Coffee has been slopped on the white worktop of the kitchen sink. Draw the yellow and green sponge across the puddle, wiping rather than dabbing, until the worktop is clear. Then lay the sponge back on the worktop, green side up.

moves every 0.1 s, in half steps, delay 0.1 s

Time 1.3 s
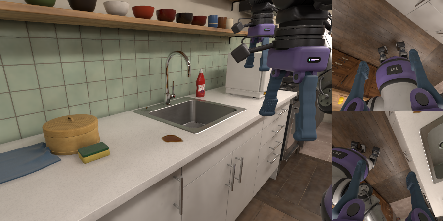C517 R573514414500600500499500600100e641478453 L552531331500600500500500600100e566490254

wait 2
R500500500496502500500
R499500498487508501500
R497500497481512501500e509514512
R496498495472516500500
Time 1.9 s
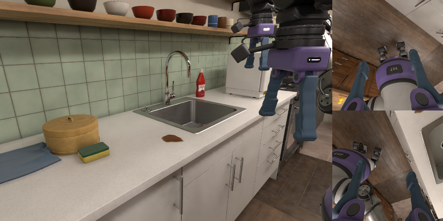C517 R573514414500600496502504600100e641479454 L552531331500600500500500600100e566490254

R493496492466520500500e512524521
R490492491459524499500e516530524
R486486490450528498500e513538529
R482480492443532496500e513548534
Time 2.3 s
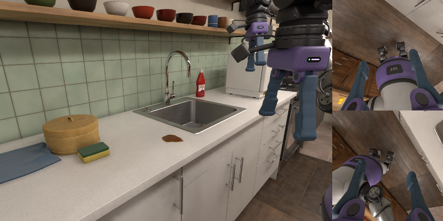C517 R572513412497596471517530594100e644484458 L552531331500600500500500600100e566490254

R477474496437534492500e511554534
R470464501429534487500e507560536
R464456507423536482500e501566536
R458450518419536478500e496572536
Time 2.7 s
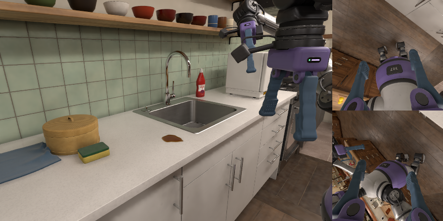C517 R567507411489571430541567562100e646496466 L552531331500600500500500600100e566490254

R449444530412532472500e489576534
R440444544408528467500e482578531
R430450557405524459500e476582526
R418458570402518452500e465582522
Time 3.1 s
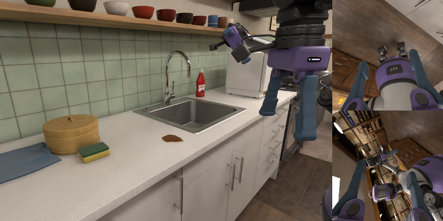C517 R556495418477517404566576498100e644512473 L552531331500600500500500600100e566490254

R406472579402510445500e455582517
R391492580402504441500e445576513
R379512576403498436500
R366534569403492432500e432562500
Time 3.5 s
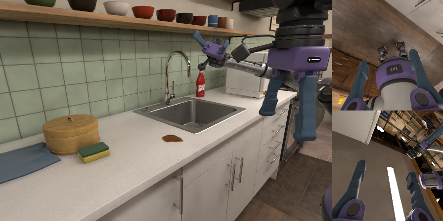C517 R535489435463459416585522452100e633530477 L552531331500600500500500600100e567490254

R351556557405486429500e422556493
R340576542407484424500e415542485
R334594520411482418500e417526480
R335612501414480415500e413518473
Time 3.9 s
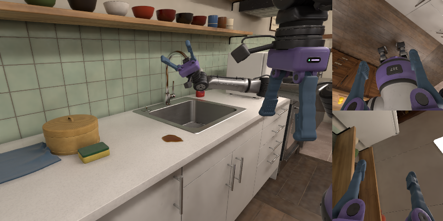C517 R503501448439437452579444474100e616543475 L552531331500600500500500600100e566490254

R341622482417480412500e415508468
R355630463421484410500e418496465
R377628448428488412500e421486462
R402620439433490414500e427478460
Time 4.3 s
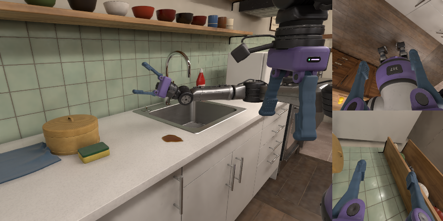C517 R468527444411464473526410534100e597544468 L552531331500600500500500600100e566490254

R424608437441496418500e433468459 Le500502500
R446592437449500423500e440462456 Le500502500
R465576443454504430500e447458456 Le500500500
R480560452460508436500e454454458
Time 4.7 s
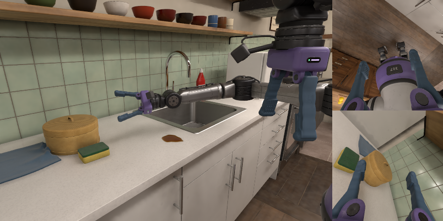C517 R450551429404511474474436572100e582538459 L552531331500600500500500600100e566490254

R491546459467512442500e461452459
R498532462474514448500e463452459
R504518471478514455500e475452462
R509510477483514461500e479460467
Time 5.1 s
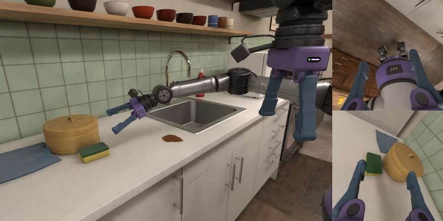C517 R447562419414545474460474588100e573528450 L552531331500600500500500600100e566490254

R510504481486514469500e486468473
R510500486488512475500e488468475
R509498490492510479500
R508496493494508485500
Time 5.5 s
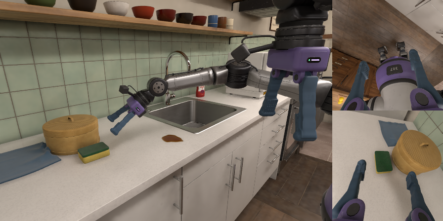C517 R449564415425562476465495594100e569520444 L552531331500600500500500600100e566490254

R505498496496504491500
R502498499
hold
hold
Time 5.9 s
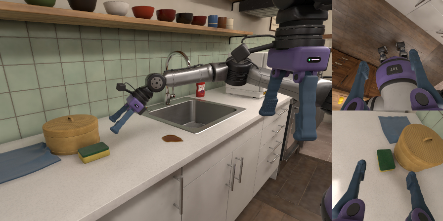C517 R451563414429567477469500595100e568518442 L552531331500600500500500600100e566490254

hold
R490512497500500500495
R481526495
R470538490
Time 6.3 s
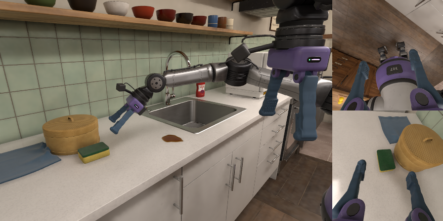C517 R450564414429567477469500595100e567519441 L552531331500600500500500600100e566490254

R464546490
R463552488
R465552488
R473548491
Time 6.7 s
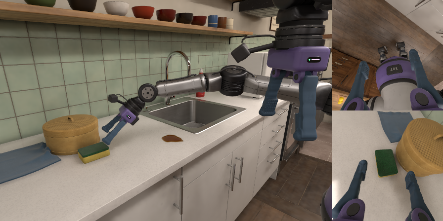C517 R443574412429567477469500595095e561528433 L552531331500600500500500600100e567490254

R481540495
R486530497
R492524497
R497512499
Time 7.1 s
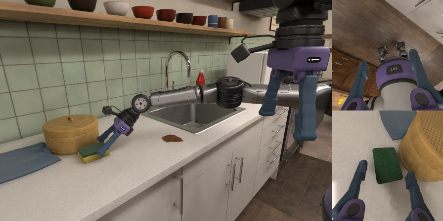C517 R438583410429567477469500595095e556536425 L552531331500600500500500600100e567490254

R499504503
hold
hold
R499500498500500500460
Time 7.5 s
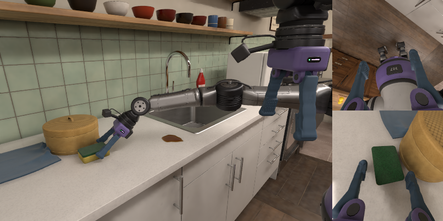C517 R438585410429567477469500595095e556538424 L552531331500600500500500600100e566490254

R500498500500500500460
R500500500500500500460
R500500500500500500462
hold
